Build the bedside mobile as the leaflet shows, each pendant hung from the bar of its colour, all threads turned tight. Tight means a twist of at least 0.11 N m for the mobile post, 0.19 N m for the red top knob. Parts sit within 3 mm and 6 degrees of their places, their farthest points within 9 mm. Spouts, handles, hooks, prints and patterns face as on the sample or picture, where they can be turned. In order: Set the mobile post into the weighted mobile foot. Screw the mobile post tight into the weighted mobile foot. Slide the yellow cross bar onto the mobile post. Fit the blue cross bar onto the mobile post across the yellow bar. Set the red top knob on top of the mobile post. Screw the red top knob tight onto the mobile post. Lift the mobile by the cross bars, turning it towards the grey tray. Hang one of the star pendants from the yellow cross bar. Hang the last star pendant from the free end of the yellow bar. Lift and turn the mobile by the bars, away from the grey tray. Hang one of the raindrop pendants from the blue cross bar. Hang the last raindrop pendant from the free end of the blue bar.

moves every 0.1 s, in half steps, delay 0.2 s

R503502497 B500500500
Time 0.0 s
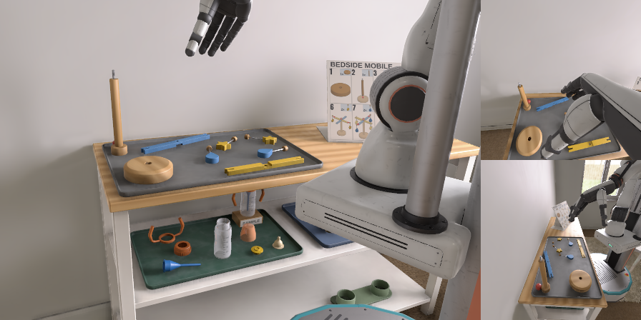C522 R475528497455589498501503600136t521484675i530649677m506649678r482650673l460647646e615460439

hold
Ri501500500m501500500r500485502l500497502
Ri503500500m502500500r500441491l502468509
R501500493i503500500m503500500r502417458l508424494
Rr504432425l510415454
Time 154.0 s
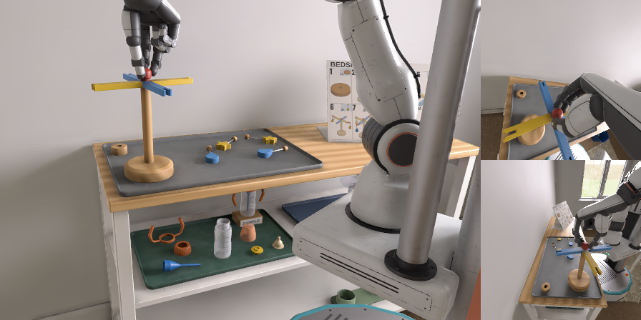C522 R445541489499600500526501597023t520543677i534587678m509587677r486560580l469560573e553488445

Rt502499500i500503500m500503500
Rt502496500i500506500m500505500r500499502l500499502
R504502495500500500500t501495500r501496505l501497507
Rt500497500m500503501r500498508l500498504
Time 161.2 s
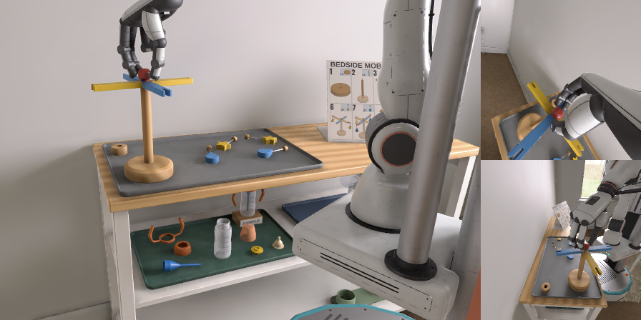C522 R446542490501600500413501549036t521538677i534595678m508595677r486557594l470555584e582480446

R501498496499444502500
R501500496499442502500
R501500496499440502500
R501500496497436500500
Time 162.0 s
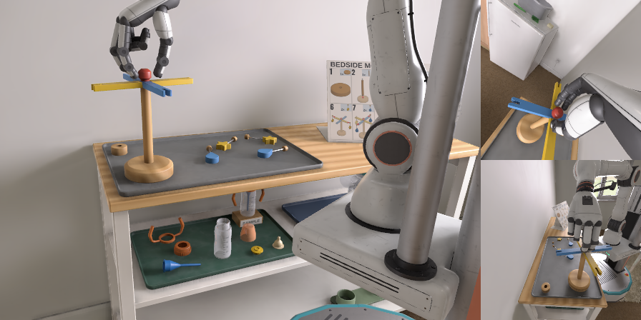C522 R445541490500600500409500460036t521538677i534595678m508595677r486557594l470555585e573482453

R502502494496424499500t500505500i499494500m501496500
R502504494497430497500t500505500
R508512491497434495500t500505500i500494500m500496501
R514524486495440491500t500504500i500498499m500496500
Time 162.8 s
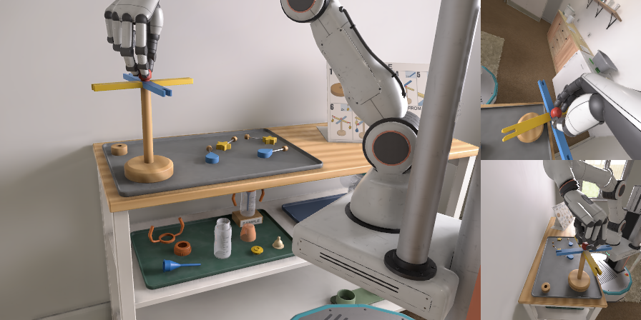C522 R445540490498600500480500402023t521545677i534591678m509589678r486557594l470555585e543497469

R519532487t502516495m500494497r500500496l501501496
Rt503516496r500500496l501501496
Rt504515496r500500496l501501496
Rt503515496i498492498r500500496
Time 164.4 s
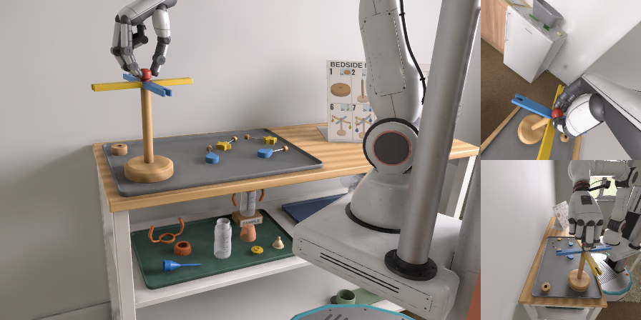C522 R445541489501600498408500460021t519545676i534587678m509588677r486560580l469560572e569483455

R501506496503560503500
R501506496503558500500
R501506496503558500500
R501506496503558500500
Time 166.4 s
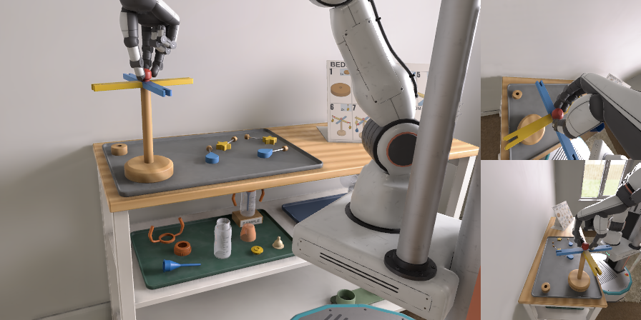C522 R445542490500600499528501596027t518541677i534589678m509590677r485561579l469560572e549490446

R502498494500422503500r500499506l501498505
R504498493500416503500t502500500m500501501r501495507l502497505
R504498495500410503500t501501500r501496506l501498504
R504498495499412504500m500501500r500499506l501498504
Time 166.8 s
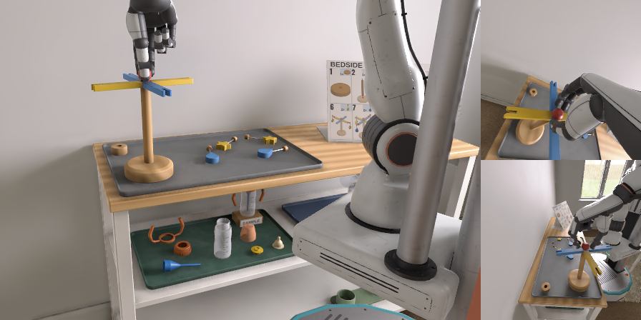C522 R445542490501600499475501597037t521537677i534595678m509594677r486560585l469557578e564483446

R504496495499422504500r499501505
R502496494499430504500r500500503l501500502
R502498494499434504500l500501502
R503498497499438504500
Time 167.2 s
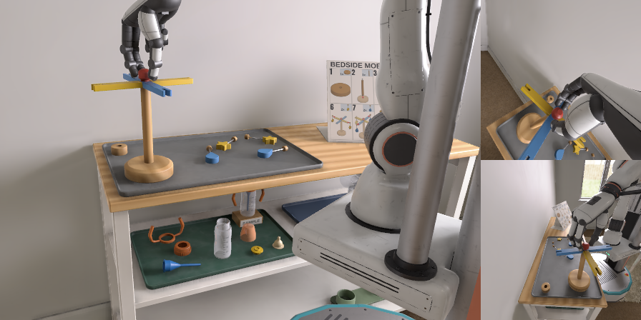C522 R446542489502600500423501564036t521538677i534595678m509595678r486557593l470554583e580480446

R503500497500440503500
R503498497499442502500
R501498496499442502500
R501500496497440503500
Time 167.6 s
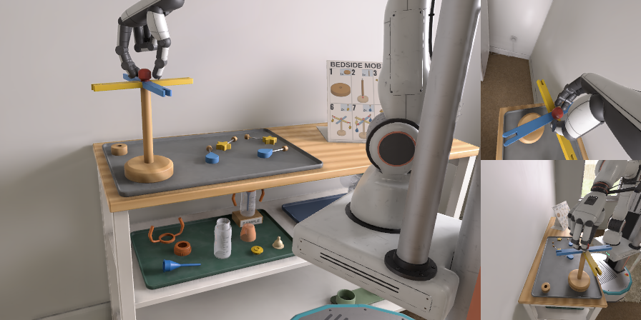C522 R446542490501600500403500522036t521538677i534595678m509595678r486557594l470555584e583480446

R501500496496440502500
R503500497497434500500
R501500496498430499500
R501500496497424500500
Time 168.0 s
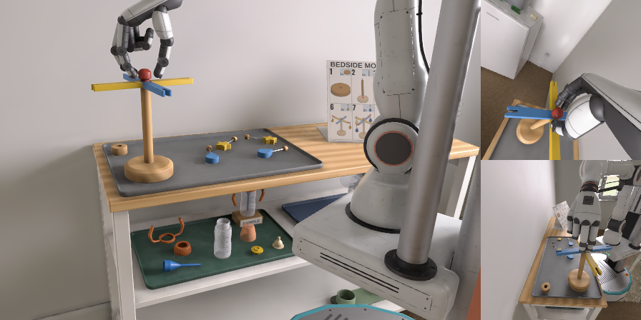C522 R445542490500600500403500477036t521538677i534595678m509595678r486557594l470555584e578481450

R502500494497422500500
R502500494498424499500
R502502494497428497500
R505510491497430495500
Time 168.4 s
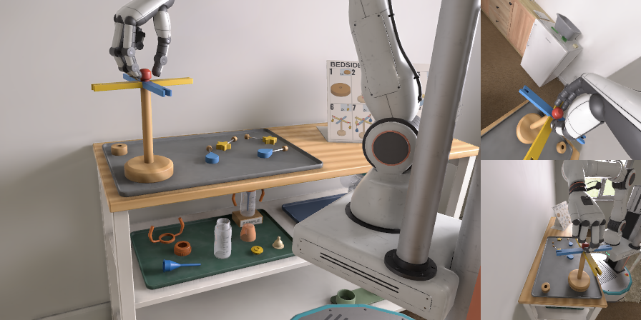C522 R445541490499600500430499428036t521538677i534595678m509595678r486557594l470555584e564485459

R510520488495440493500
R517532483493450489500
R518536484493470486500
hold
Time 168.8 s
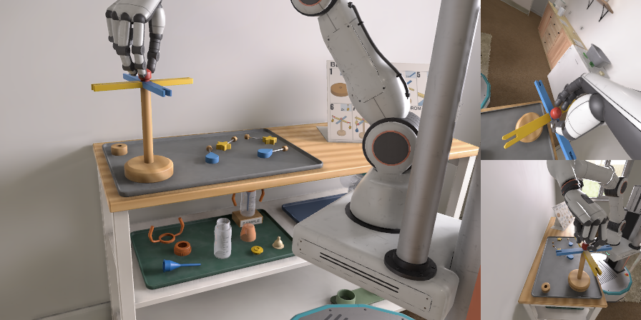C522 R445540490497600501472500404036t521538677i534595678m509595678r486557594l470555584e548494468

R520532483495498491500
hold
hold
hold
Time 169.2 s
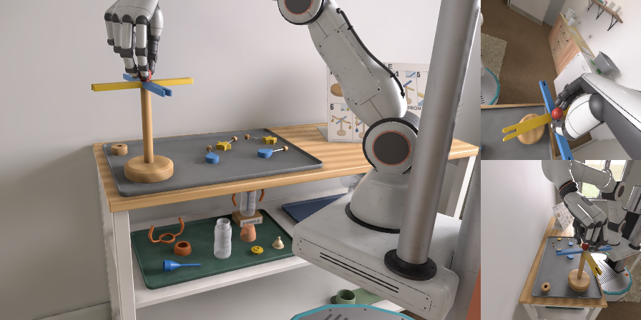C522 R445541490499600499480499402036t521538677i534595678m509595678r486557594l470555584e542499470

hold
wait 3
R515526489
Rt500503500i500496500m500498500
Rt500505500i500494500m500496500
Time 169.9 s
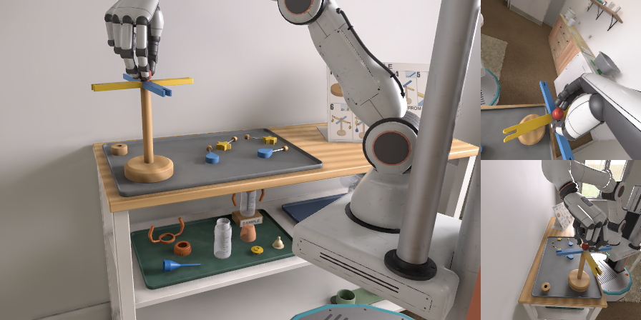C522 R445541489500600499480499402036t521538677i534595678m509595678r486557594l470555584e542499470

Rt500505500i500494500m500496500
Rt500504500i500494500m500496500
Rt500504500i500494500m500496500
Rt500499500i500498499m500495500
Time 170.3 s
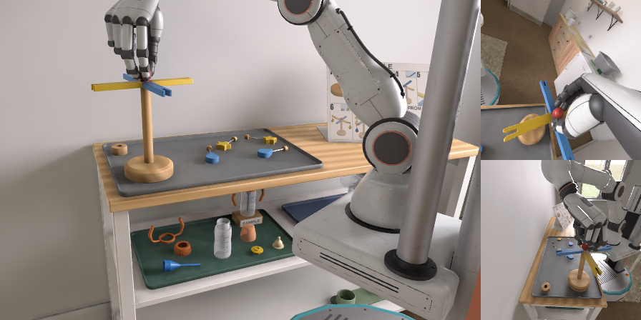C522 R445541490500600499480499402027t521542677i534590678m509592678r486557594l470555584e542499470

Rt501511497i499494498m500496498r500501499l501500499
Rt502523493i498489496m499491496r500500496l501501496
Rt503528491i498486496m499489495
R516524487r500500496l501501496
Rt503527491i497485495m500487495r499500496l501501497
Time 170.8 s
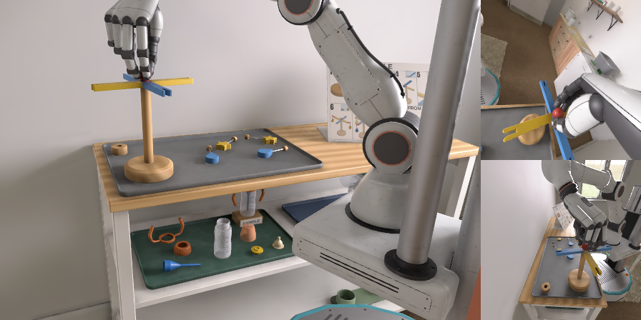C522 R445541490500600499480499402022t522545676i534587678m509589678r486557592l470556583e542499470

Ri497485495r499500496l501501497
Rt503528491r500501496l500501497
R516526487t503529490i497484495r500501496l500500497
R515528489497502495500m499487494r500501496l500501497
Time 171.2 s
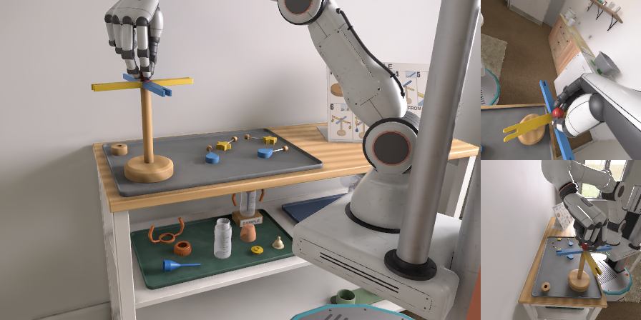C522 R445541490500600499480499402021t522545676i534586678m509589677r486557587l470557578e542499470

R511524491498516496500t503531489i497484494m499486494r500501496l500501497
R506516492501534498500
R501506496503552503500r499502498l500501498
R501506496503562503500
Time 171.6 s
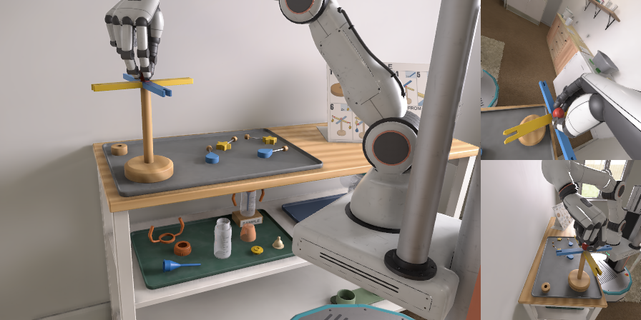C522 R446542489501600498475498403020t520545676i534585678m509589677r486558582l469558574e544497470

R501506496502568501500
R500506497500570503500r500502499
R500506497502570504500
R501506498503572503500
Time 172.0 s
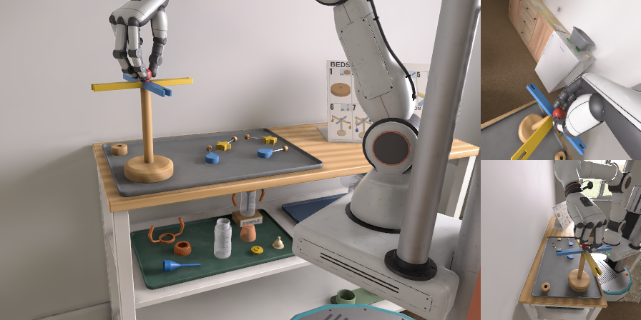C522 R446542489501600499436500423020t519545676i534585678m509589677r486560580l469559572e558488462

R501506498503572503500
R501508498503570503500
R500508497504566501500
R501508498504562501500
